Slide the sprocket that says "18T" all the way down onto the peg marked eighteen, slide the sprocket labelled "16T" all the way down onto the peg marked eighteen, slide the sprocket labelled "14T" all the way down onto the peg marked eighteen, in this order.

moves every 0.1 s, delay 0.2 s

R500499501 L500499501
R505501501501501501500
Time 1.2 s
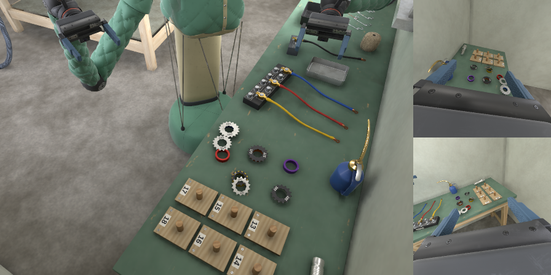C552 R424615417564527428426496433110e365713505 L580619420461527412409506542110e689634554

R514506500504503502500
R526513498508506503500
R537519497511508504496
R544523496514510505500e494481476
R545524496515510506494e497478467
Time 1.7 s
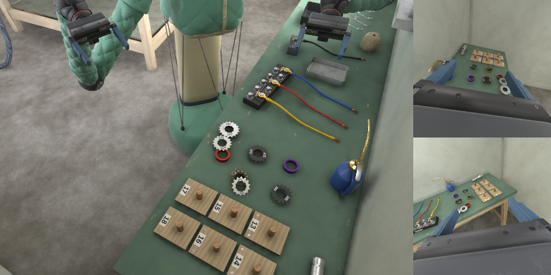C552 R434621416557538427421500438110e362709502 L580619420461527412409506542110e689634554

R545524497515511506500e502476460 L500498502
R543524497515511506500e509477457
R542522498515510506500e504468455 L500498502
R541520498515510506500e494454455
R540521499514509505497e492449458
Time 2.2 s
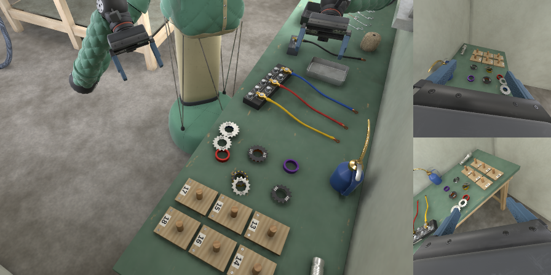C552 R457634413538562431411506456104e363696483 L580619420461527412409506542110e689634554

R542521498512507504500e501454459
R546523498510506503500e512462459
R549524497509505503500e521468459
R550524497509505503497e528471459
R549523497509505503500e532473460
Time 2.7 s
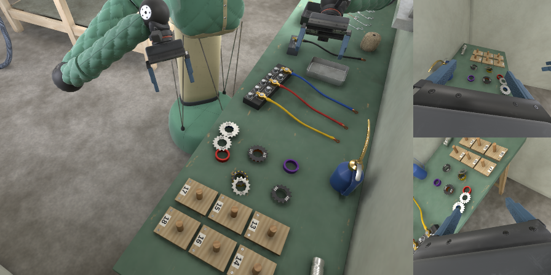C552 R480647411523577441405506470101e365673461 L580619421461527412409506541110e689634554

R550523497509506502500e536472461
R550523498510506503500e540471462
R548524498511506503496e541470465
R548528498511507503500e542469467
R541532499511507503500e540482475
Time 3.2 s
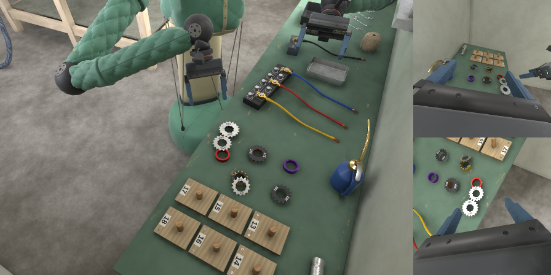C552 R506660408512587453402504483094e383658441 L580619421461527412409506542110e689634555

R531537500511507503500e535498484
R518536501509505503500e523505492
R508528501506504502500e513507497
R501515502503502500497e507505500
R499506502502501500497e503504500
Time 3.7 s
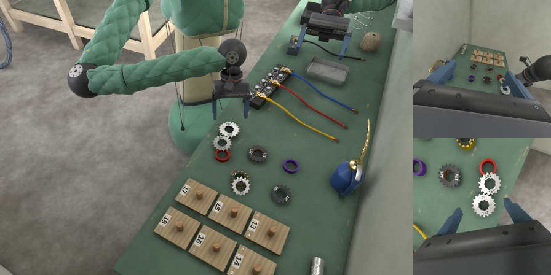C552 R520678407501594467400500495094e397654433 L580619420461527412409505542110e689634554

Re503503500 L498498501
hold
hold
hold
hold
R499498501
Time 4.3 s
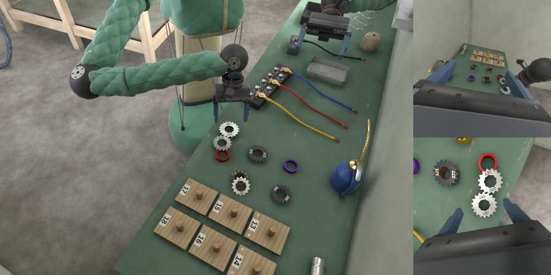C552 R520680408501595469400500495091e397655433 L580619421461527412409506542110e689634555

hold
R499498501 L499499501
R498497501
hold
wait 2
R498507501500499500497
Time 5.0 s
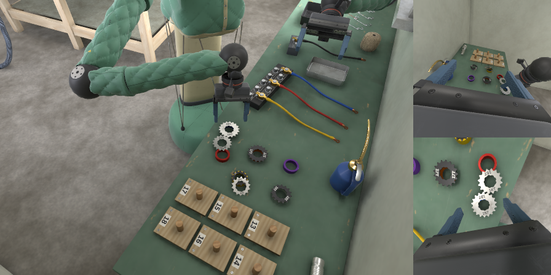C552 R520679408501595469400500495091e397654433 L580619421461527412409506542110e689634555

R498516500
R498523500
R499525500
R499522501500499499500
R499514501
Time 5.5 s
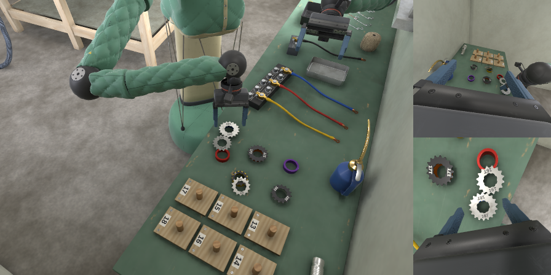C552 R520688408501595469400499495088e396658435 L580619421461527412409506542110e689634555

R499506500
hold
hold
hold
R499498501500500500496
hold
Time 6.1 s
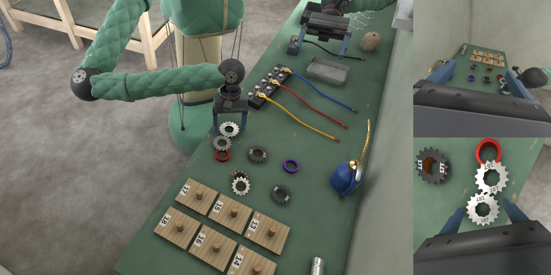C552 R520692407502595469400500494088e395660436 L580619421461527412409506542110e689634555

hold
R499499501500500500496
hold
R499499501499500500496
hold
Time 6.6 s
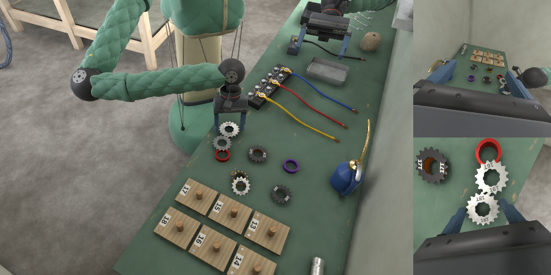C552 R520692408502595469400500494080e395660436 L580619421461527412409506542110e689634555

R499499501500500500496
hold
R499499500500500500496
hold
hold
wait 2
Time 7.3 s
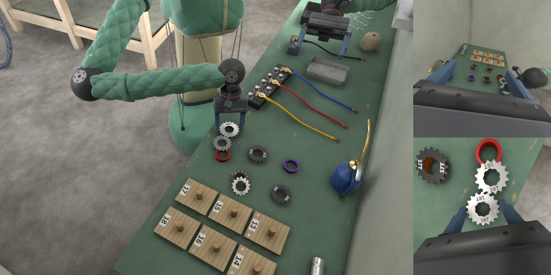C552 R520692408502595468400500494075e395660436 L580619421461527412409506542110e689634555

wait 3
R499490503
R498479504
R496466498
R492459487
R487466471
R481480457
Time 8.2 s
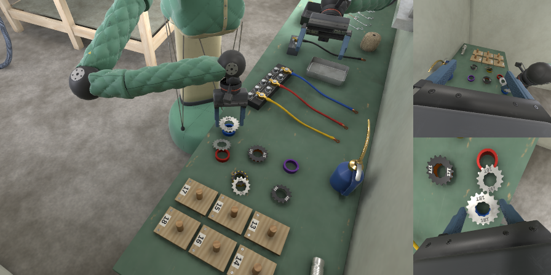C552 R519680406502595468400500494075e395655434 L580619421461527412409506542110e689634555

R477492450
R476497448
R477498449 L498498501
R477498448
R477498448
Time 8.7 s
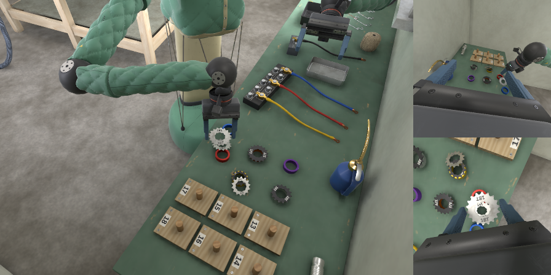C552 R508676381502595469400500494075e389649435 L580619421461527412409506542110e689634555

R477499448e501492497
R478499450
R477498448
R477498449 L499498501
R478499450
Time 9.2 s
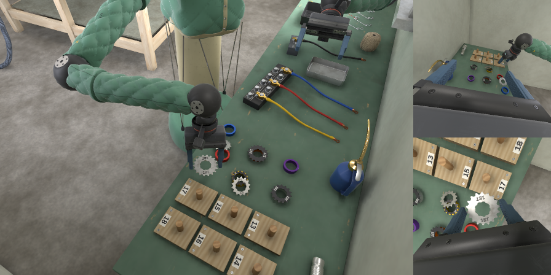C552 R496676353502595469400500494075e388645434 L580619421461527412409506542110e689634555

R477499448
R478499448
R478499451
R482501457
R487505470
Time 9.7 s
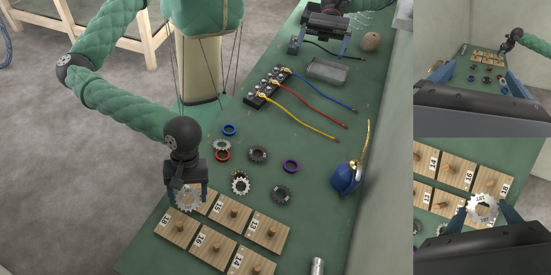C552 R484676326502595469400500494075e393642431 L580619420461527412409506542110e689634555

R492507483
R497505494
hold
hold
hold
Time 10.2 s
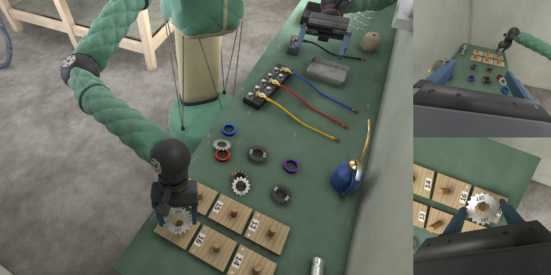C552 R480679317502595468400500494075e396642430 L580619421461527412409506542110e689634555

hold
hold
hold
R500498502
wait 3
R499507500
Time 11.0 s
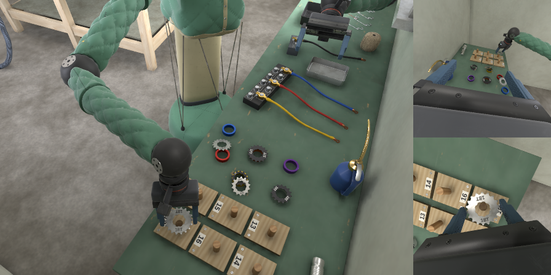C552 R481679317502595468400500494075e397642430 L580619421461527412409506542110e689634555

R499516500
R500525500
R500527500499500500500
R499522501
R499513502500500500512
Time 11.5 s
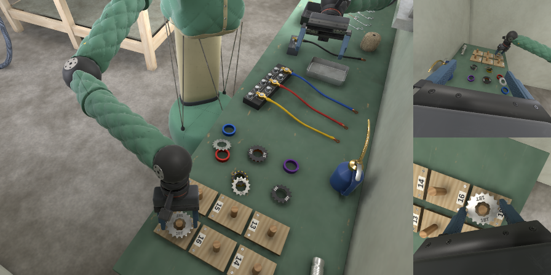C552 R481688317502595468400500494075e397646431 L580619421461527412409506542110e689634555

R499505502500500500500
hold
hold
hold
hold
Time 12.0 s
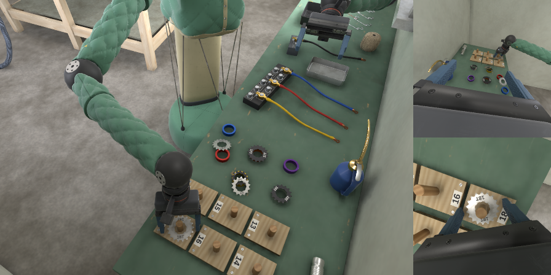C552 R481692317501595468400499494087e397647431 L580619421461527412409506542110e689634555

R500490500
R500478501
R502465507498500500500
R505458515497500500497
R510466528496500501500
R515479541497499501500
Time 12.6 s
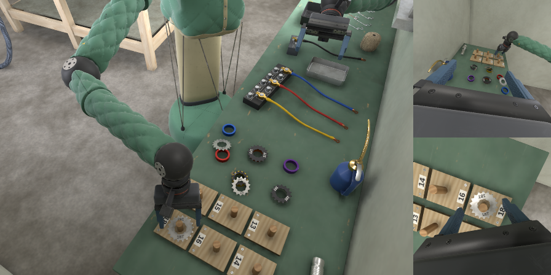C552 R482680320501594465400499494085e395643431 L580619420461527412409506542110e689634555

R519492548497499501500
R520497550497499500500
R520501551497500500500
R520500551497500500497
R521500552498499500500
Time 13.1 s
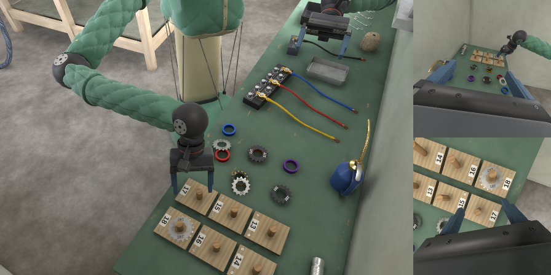C552 R492675343501591459400497493084e387644435 L580619421461527412409506542110e689634555

R520500551498499501500
R520500551498500501500
R520500550497500500500
R520501551497499500500e507506499
R520502551497499501500
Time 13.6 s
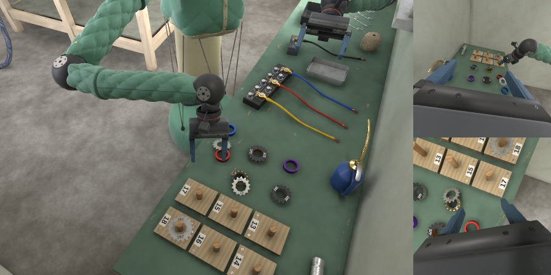C552 R503675369500589454400496492081e385648436 L580619421461527412409506542110e689634555

R518505546497499501500
R515511540498500500500
R510513527498500500500
R505513514
R501509505
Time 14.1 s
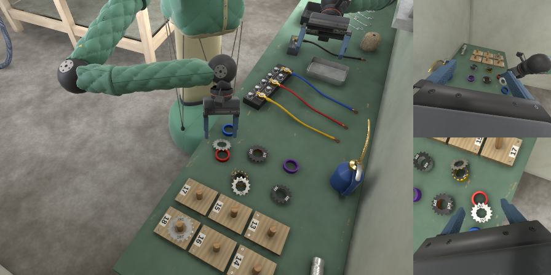C552 R512679391500586449400495492081e389652436 L580619421461527412409506542110e689634555

R499503501
hold
hold
hold
hold
hold
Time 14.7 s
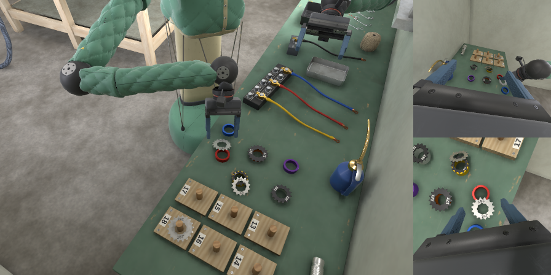C552 R512682392500586449401495491081e389653436 L580619421461527412409506542110e689634555

R498499500
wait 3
R500506501500499500500
R501514500
R500521500500499499500
R499522500
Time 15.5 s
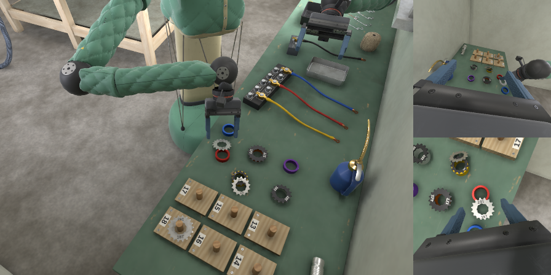C552 R512684391500586449401495491081e389654437 L580619421461527412409506542110e689634555

R499519501
R499512501
R499506501
hold
hold
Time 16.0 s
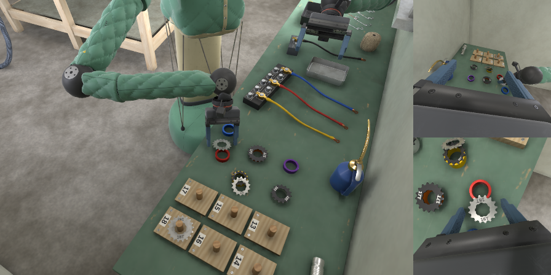C552 R513693391501586449401495490081e388658439 L580619421461527412409506542110e689634555

hold
R499499500500500500496
hold
hold
R499498501500500500496
hold
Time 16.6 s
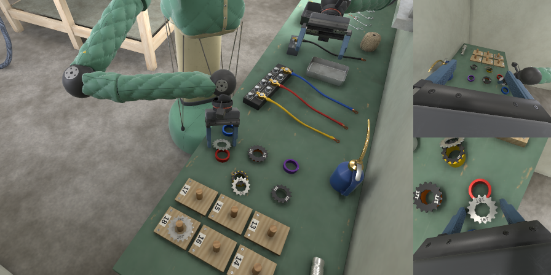C552 R513694391501586449401495490077e388658439 L580619421461527412409506542110e689634555

R499498501500500500496
R499499501
R499499501500500500496
hold
R499499501500500500496
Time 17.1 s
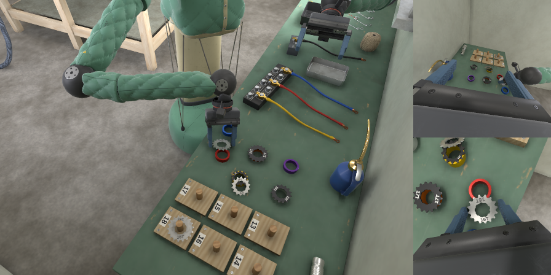C552 R513693391501586449401495490068e388658439 L580619421461527412409506542110e689634555

hold
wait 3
R499489500
R499478500e502491495
R497465496502500500500e503483492
R494458490504500500500
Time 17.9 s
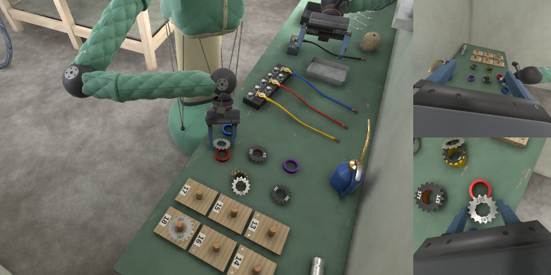C552 R513689391501586450401495490067e388656438 L580619421461527412409506542110e689634555

R489464477505500500500
R484477464505500499500
R479489454505500499500
R478496451505500499500
R478500452504500500500
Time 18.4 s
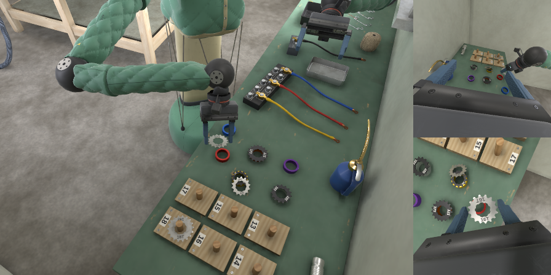C552 R506675377501590457401497490067e387648436 L580619421461527412409506542110e689634554

R479500452504500500500
R479500452504500500500
R478499451504500500500
R478499452503500500500
R479500452503500499500
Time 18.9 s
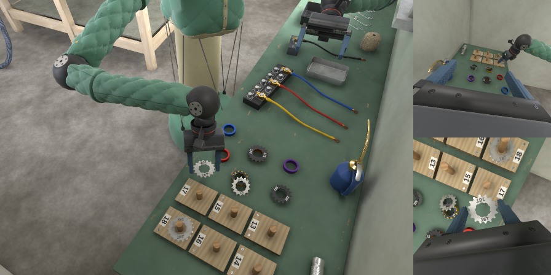C552 R495676351501594466401498489067e388645434 L580619421461527412409506542110e689634555

R480500452504500499500
R479500451504500500500
R480500454504500500500
R482502460503500500500
R487505473502500500500
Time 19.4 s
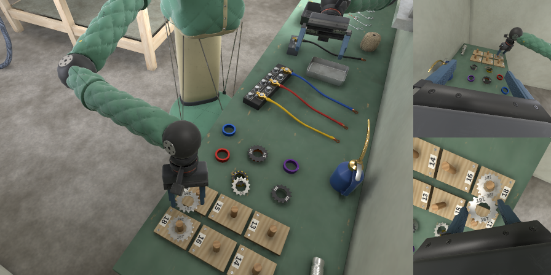C552 R484677325502596474401499489067e396642430 L580619420461527412409506542110e689634555

R493507485
R497506495500500501500
R499501499
R499498501500500500500
hold
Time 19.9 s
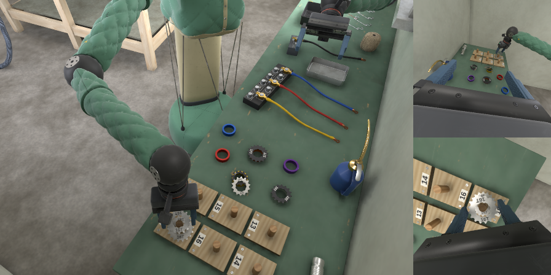C552 R481680317502597476401499489067e400641428 L580619421461527412409506542110e689634555

R500500501
R500507501
R500515501
R500521502
R500523501
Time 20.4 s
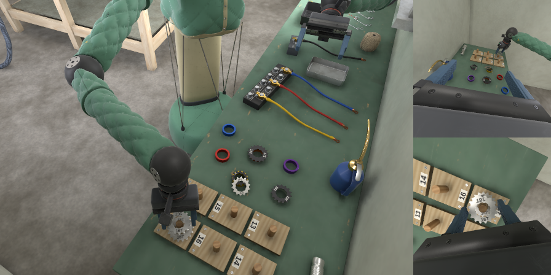C552 R481683317502597476401499489067e400642429 L580619421461527412409506542110e689634555

R499519501
R499512501500500500512
R500504501
hold
hold
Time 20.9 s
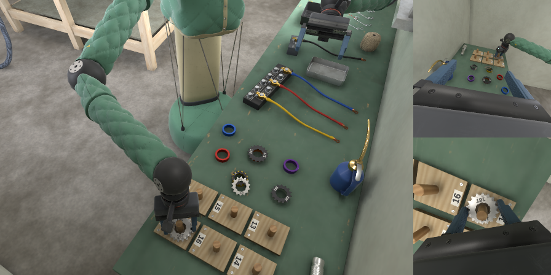C552 R481692317502597476401499489079e401646430 L580619421461527412409506542110e689634555

R499498501
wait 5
R500498502
hold
hold
hold
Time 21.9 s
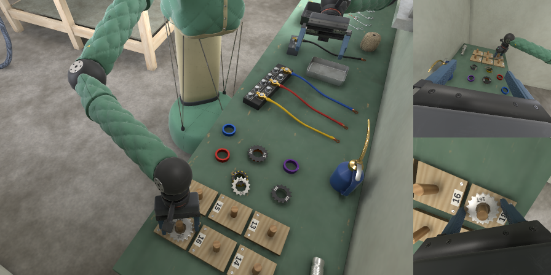C552 R481692317502597476401499489079e401646430 L580619421461527412409506542110e689634555

R499490501
R500480501
R503467504503500500500
R509462510506499500497
R521467519508499500500
R533478527510499500500
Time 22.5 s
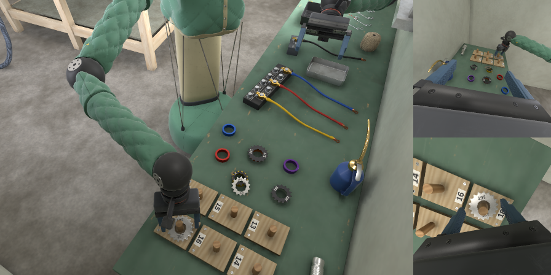C552 R482683318502598479401500489079e402641428 L580619421461527412409506542110e689634555

R539490531510499500500
R541496532509499500500
R540500532508500500500
R541500532508499500497
R541499532508499500500
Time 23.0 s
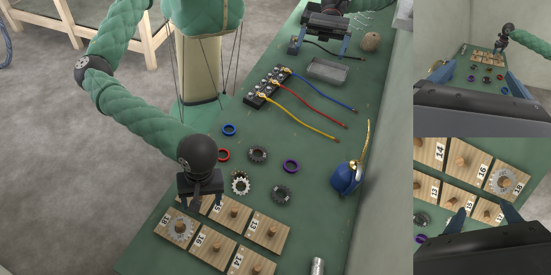C552 R500676332502600494401502487076e412640425 L580619420461527412409506542110e689634555

R540500532508499499500
R536504530508499499500
R530509526508499500500
R519512517506500500500
R509512509504500500500
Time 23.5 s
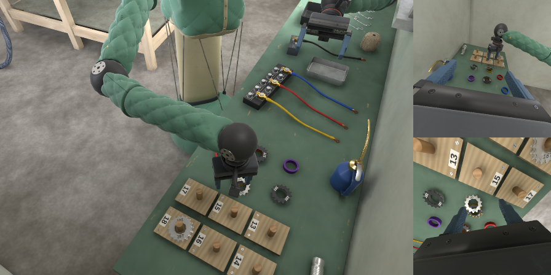C552 R521677347503600509401504486073e425643423 L580619421461527412409506542110e689634555

R502507504
R500501502
hold
hold
hold
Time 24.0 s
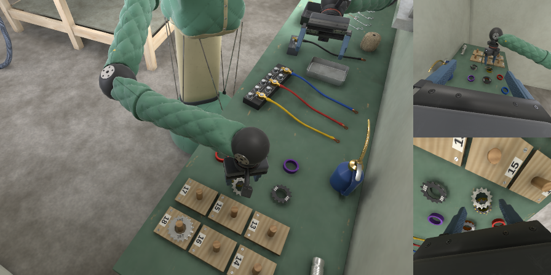C552 R526682351502599514401504486073e427645423 L580619421461527412409506542110e689634555

hold
hold
R497499500
hold
hold
hold
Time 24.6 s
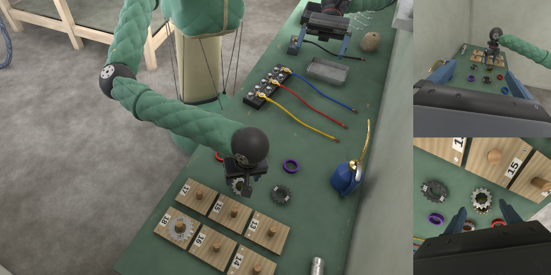C552 R525682350502599513401504486073e427645423 L580619421461527412409506542110e689634555

R501506501499500499500
R502514500499500498500
R502521500
R500522500
R499519501
R499513501
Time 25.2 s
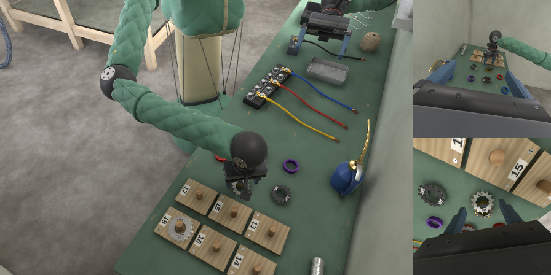C552 R526688350504599513401506486073e427649424 L580619421461527412409506542110e689634555

R499505501
hold
hold
hold
hold
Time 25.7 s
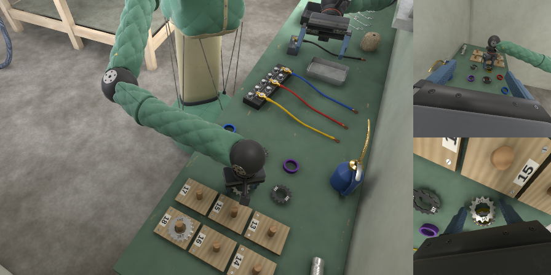C552 R526694350504599513401506486073e427651425 L580619421461527412409506542110e689634555

hold
hold
R500498501
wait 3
R498499501500500499496
hold
hold
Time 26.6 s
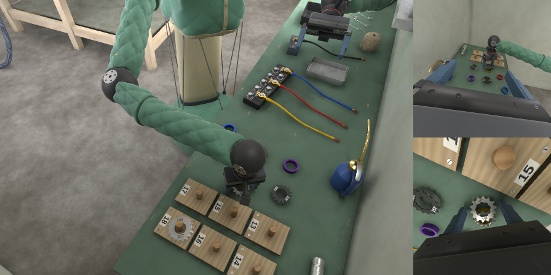C552 R526694350504599513401506486073e427651425 L580619421461527412409506542110e689634555

R500498501499500500496
hold
R499498501500500500496
hold
R499499501500500500496
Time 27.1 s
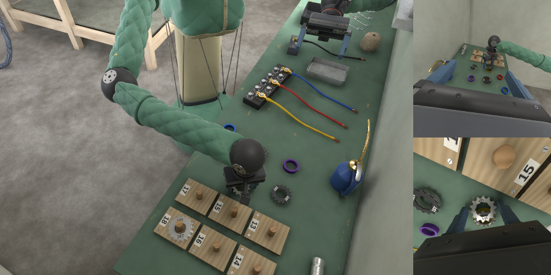C552 R526694350505599512401506486063e427651425 L580619421461527412409506542110e689634555

hold
R499499501500500500496
hold
hold
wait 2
R499490500
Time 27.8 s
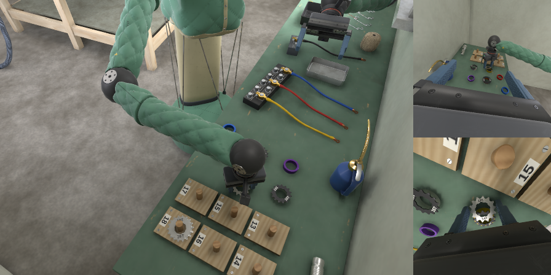C552 R526694350504599512401506486059e427651425 L580619421461527412409506542110e689634555

R498480500
R495467498496500500500
R490461494492500500500
R479465485490500499500
R468475477489500499500
R459488471489500500500
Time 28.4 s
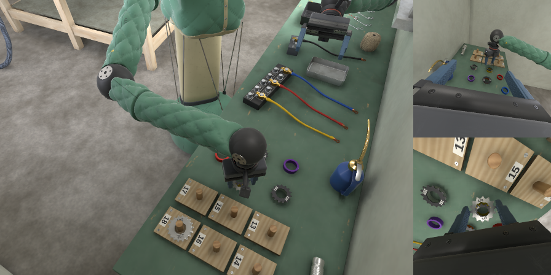C552 R524680348504600505401505485059e422644424 L580619421461527412409506542110e689634555

R457497470490500500500 L498499500
R457500470491500500500
R457500470490500499500
R457499470490500500500
R457500471490500500500
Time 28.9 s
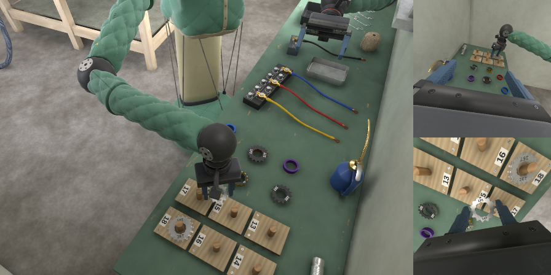C552 R503677333504599487401502484059e407641426 L580619420461527412409506542110e689634555

R460501473490500500500
R464503476491500499500
R476505484494500499500
R485508490496500500500
R495505497 L500499501
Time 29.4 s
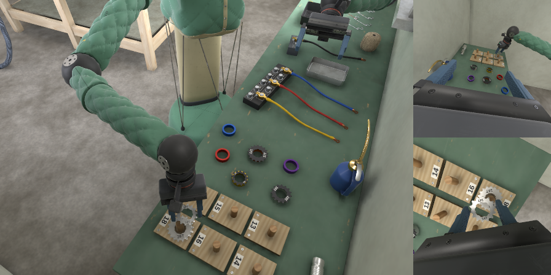C552 R483678319505596471401501484059e396641430 L580619421461527412409506542110e689634555

R499500500499500500500
hold
hold
R499498501
hold
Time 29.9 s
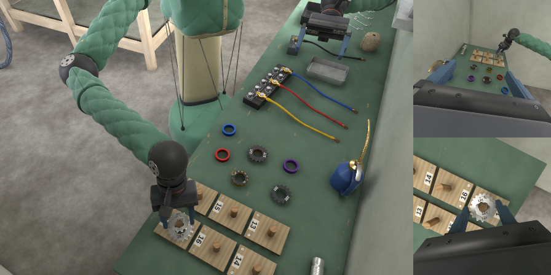C552 R481680317505595468401500484059e395641430 L580619421461527412409506542110e689634555

R500503501
R500511501 L499498501
R500518501501500500500
R500521501
R500520502
R499515502
